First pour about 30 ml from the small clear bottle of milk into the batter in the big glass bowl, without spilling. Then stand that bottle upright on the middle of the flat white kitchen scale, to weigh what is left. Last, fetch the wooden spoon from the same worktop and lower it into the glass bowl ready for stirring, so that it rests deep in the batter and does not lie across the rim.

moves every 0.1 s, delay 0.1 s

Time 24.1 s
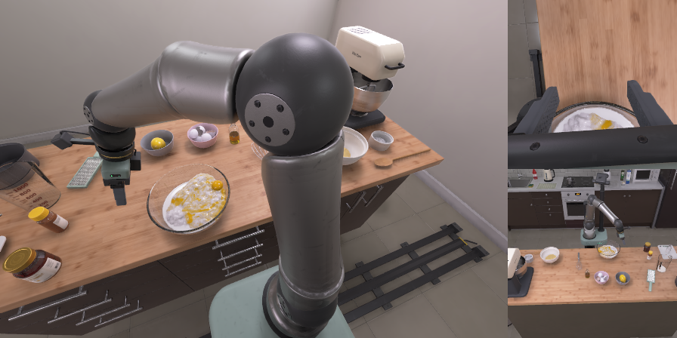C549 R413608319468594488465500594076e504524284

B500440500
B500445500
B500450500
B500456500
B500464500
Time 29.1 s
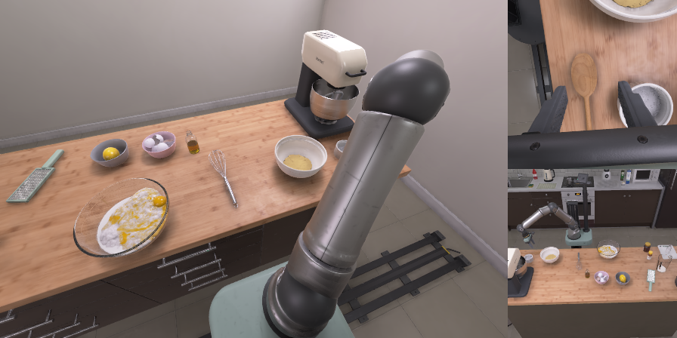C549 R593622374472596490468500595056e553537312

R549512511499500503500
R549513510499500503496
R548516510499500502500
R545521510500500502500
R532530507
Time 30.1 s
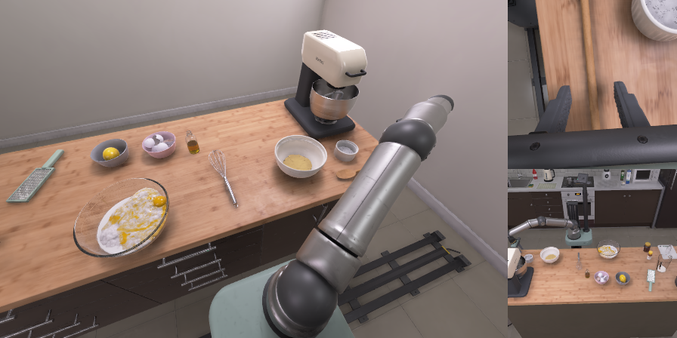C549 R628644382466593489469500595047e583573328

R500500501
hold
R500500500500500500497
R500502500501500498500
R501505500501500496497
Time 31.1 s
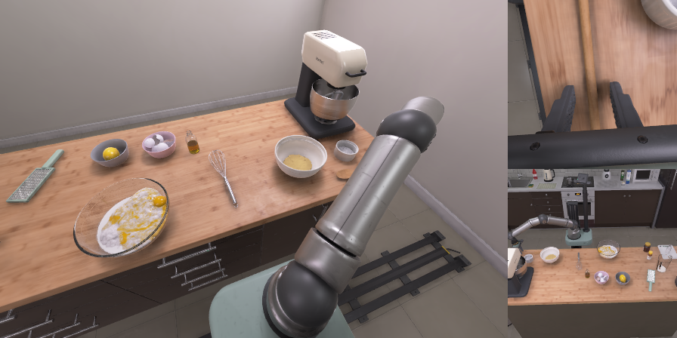C549 R629650382480598493469500595038e578567327

R502506500502500495500
R501503500
R501500500500500499497
R500500500500500500497
R500500500500500500465
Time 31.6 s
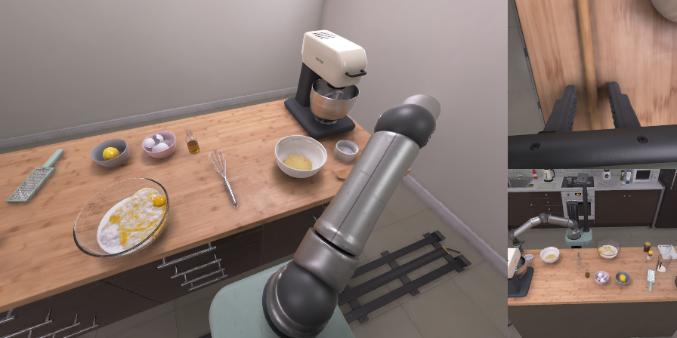C549 R630652382487599496468500595035e575563327

R500500500
hold
hold
hold
hold
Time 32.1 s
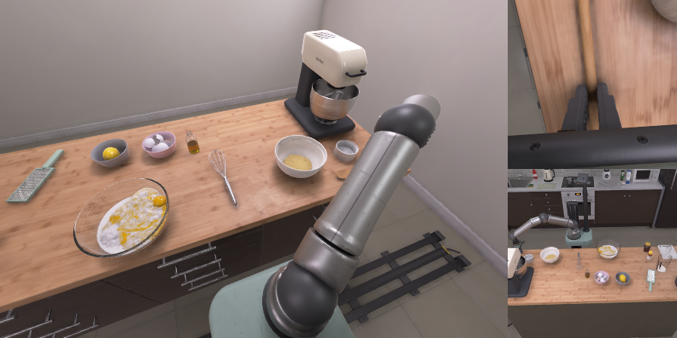C549 R630652382487599496468500595010e575563327

R500495500
R500488500
R500479500
R500473500
R500476500
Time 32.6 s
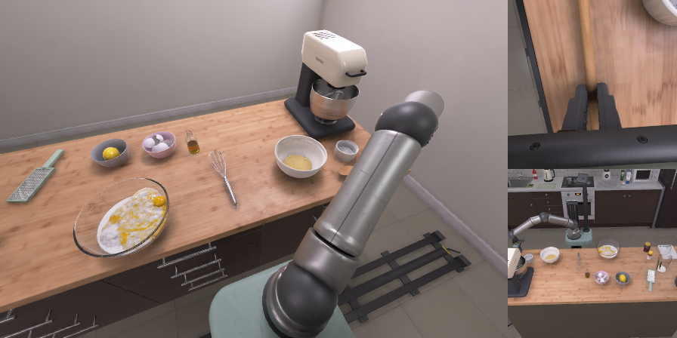C549 R630646382487599496468500595010e574561326

R500485500
R500493500
hold
hold
hold
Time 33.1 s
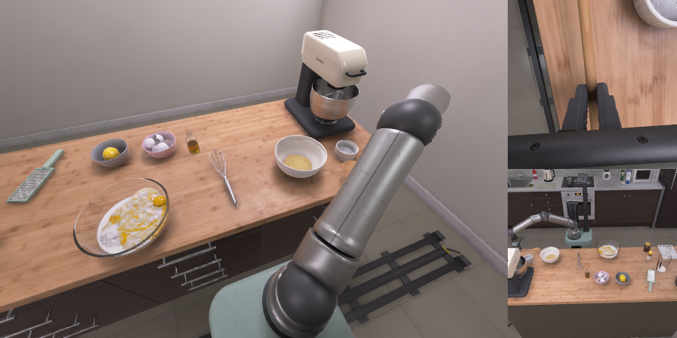C549 R630640382487599496469500595010e574559324

R497494499
R493486498500500499500
R487474496
R482464494500500498500
R476458492501500497500
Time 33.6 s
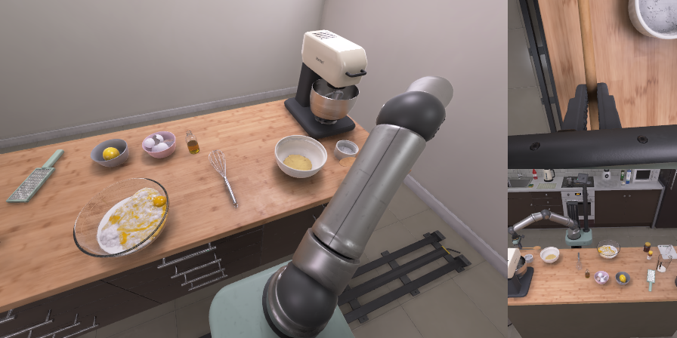C549 R626632381488599496469500595010e570554322

R469458491501500496500
R463463489501500496500e462466478
R458470488501500495500
R453478487502500494500
R451484486502500494500
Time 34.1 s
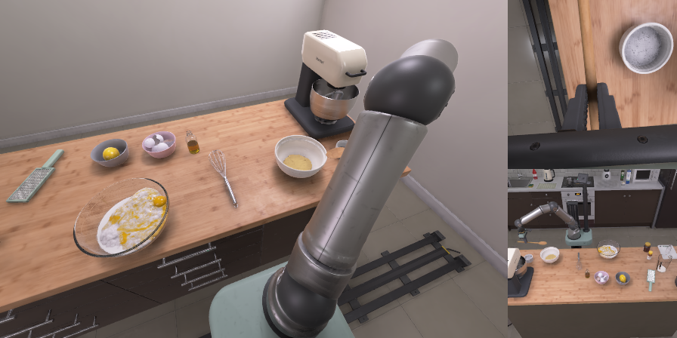C549 R606612375498600499469500595010e552536310

R450487485502500494500
R450488486502500494500
R450488486502500494500
R449488486501499494500
R449488485501499494500
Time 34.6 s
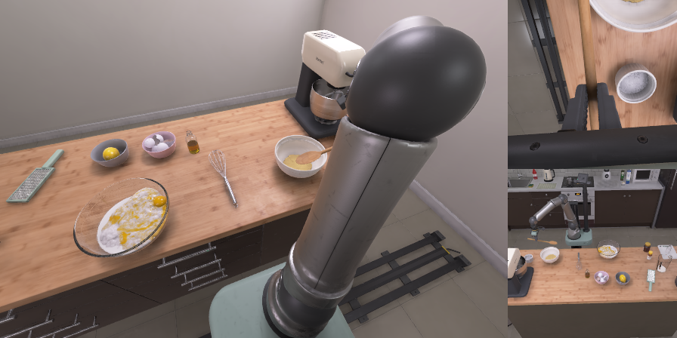C549 R579605367510599504468500595010e535523289

R450488486502500494500
R450488486502500494500
R450488486502500493500
R450488486502500493500
R449489486502500494500
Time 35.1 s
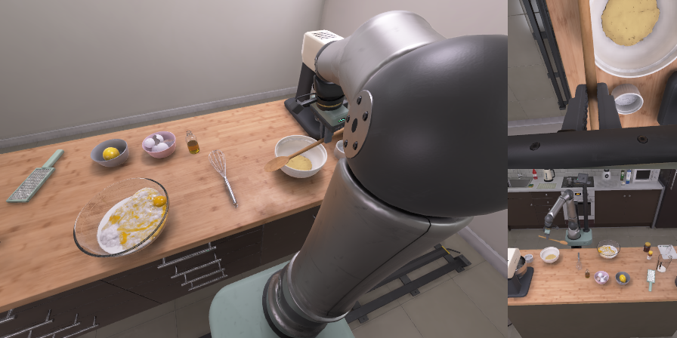C549 R551598359523597508468500595010e527519269

R449489486502500494500
R450488486502500494500
R450488485501500494500
R449488486501500494500
R449488486502500494500
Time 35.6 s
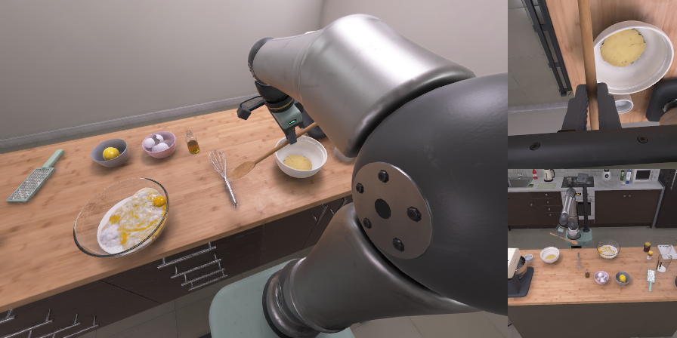C549 R523592351535593512468500595010e525519258

R450488486502500494500
R450488486502500493500
R449488486502500493500
R449488486502500494500
R450489486502500494500
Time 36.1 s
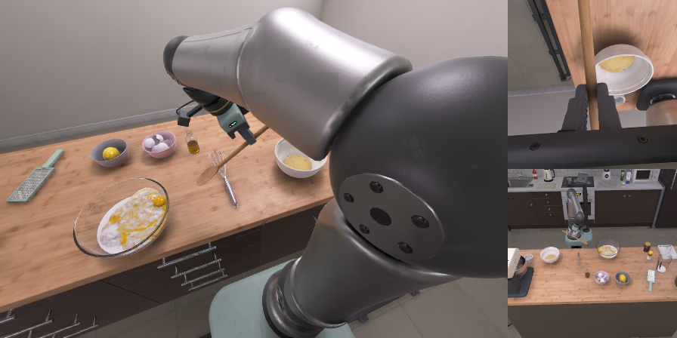C549 R495585343547587516468500595010e523519262

R450490486501500494500
R451492486501499494500
R454501487502499494500
R458510487502500495500
R463518488501500496500
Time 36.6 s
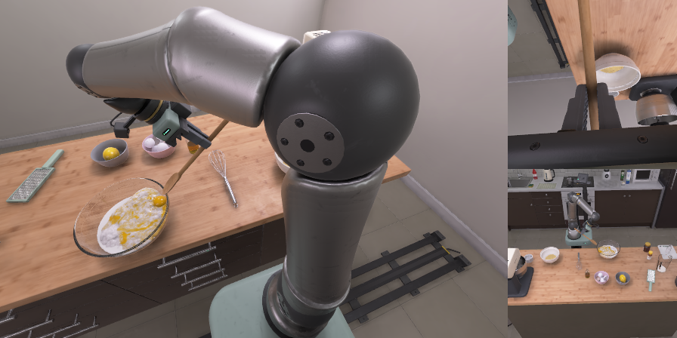C549 R468582335557580520467500594010e514521277

R469522490501500496500
R472525491501500497500
R474525491501500498500
R478523492500500499500
R482521494
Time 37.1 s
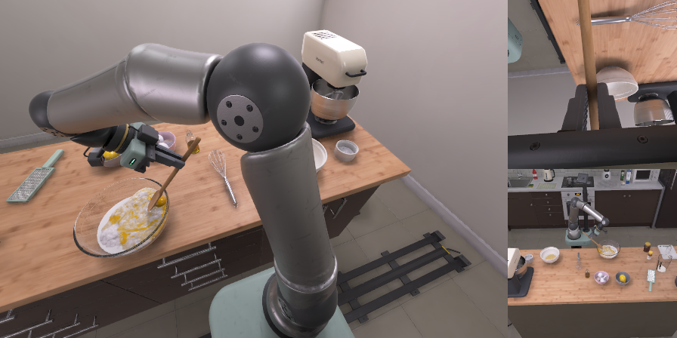C549 R452595330562576522467500594010e500526290

R484520495500500500500
R485519495e486510513
R485519495
R485520495
R484520495
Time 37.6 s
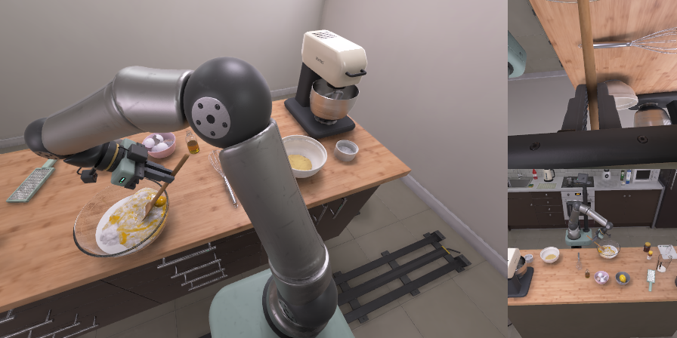C549 R443605327562576521467500594010e492532296

R486520496500500501500
R491522497499500504500
R495523498498500507500
R500522500497500509500
R503520501496500510500
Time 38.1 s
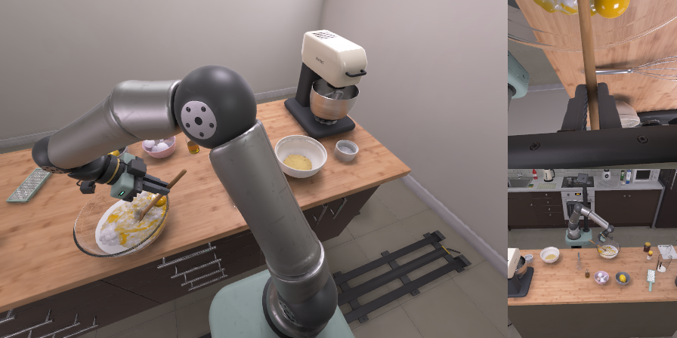C549 R438617325555581520467500594011e487535300

R503516501497500508500
R502511501498500505500
R501506500
R500502500500500500500
hold
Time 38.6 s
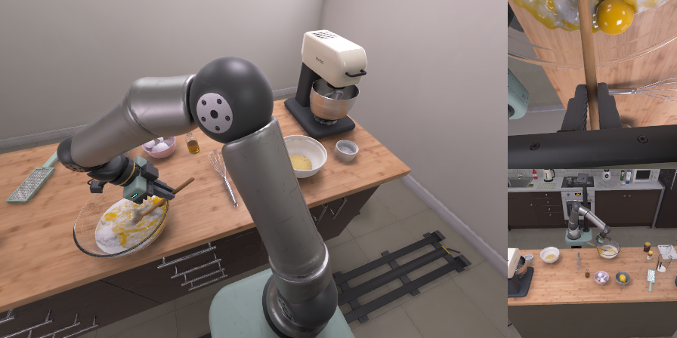C549 R439623325545588516467500594011e492533300

hold
R501501501
R501501501501500499539
hold
hold
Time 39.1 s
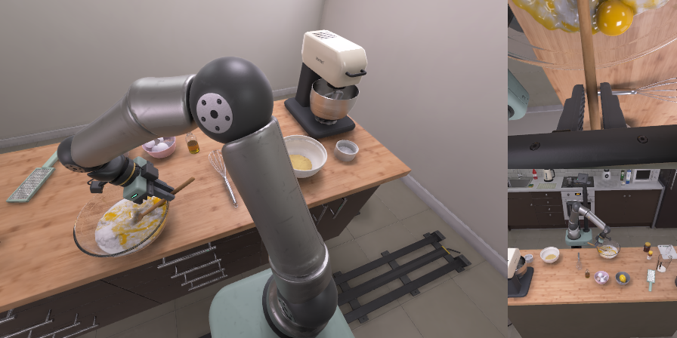C549 R439623325545588516467500594032e493533299

hold
R498497499
R495491498
R491481497499500501500
R486468495499500503500
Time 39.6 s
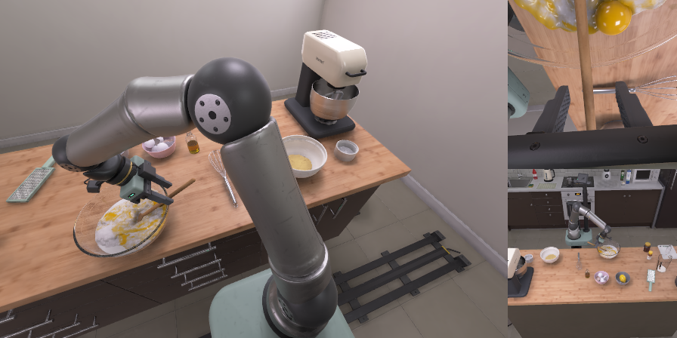C549 R438620325546587516467500594050e492533299

R485462495498500508500
R489463496496500513500
R495467498494500516500
R496471499494500516500
R497477499496500513500
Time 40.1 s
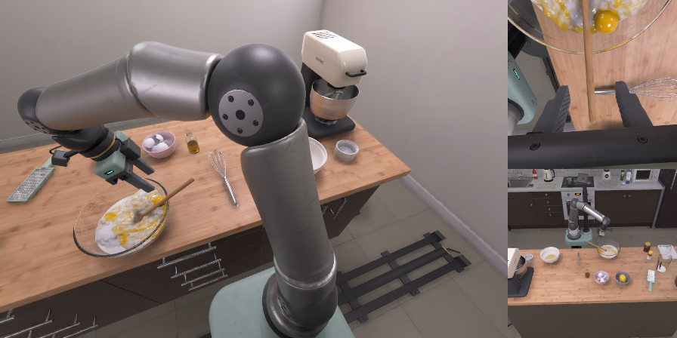C549 R432601323526596509467500594050e500528293

R498485499497500509500
R499492499498500505500
hold
hold
hold
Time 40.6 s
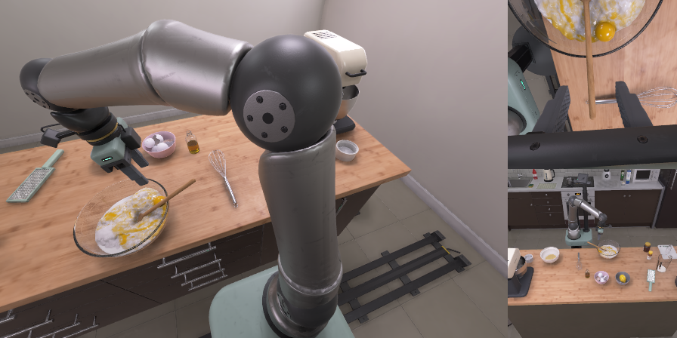C549 R431595322515599505467500594050e506524288

hold
hold
hold
hold
hold
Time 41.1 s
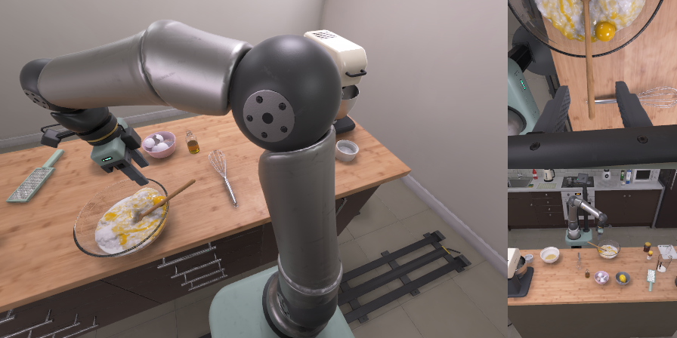C549 R431595322515599505467500594050e506524288

hold
hold
hold
hold
hold
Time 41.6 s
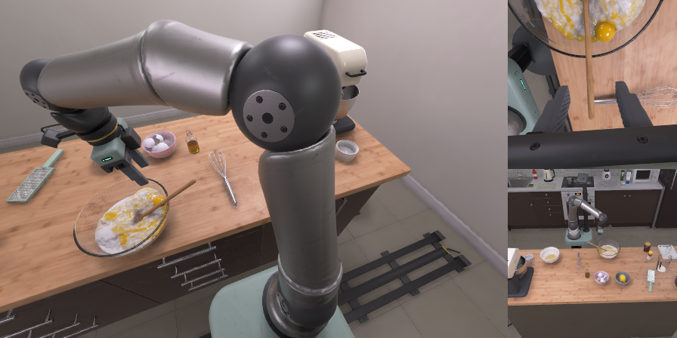C549 R431595322515599505467500594050e506524288

hold
hold
hold
hold
hold
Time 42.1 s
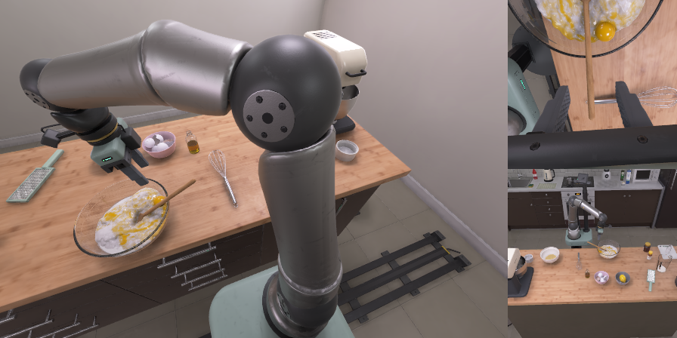C549 R431595322515599505467500594050e506524288

hold
hold
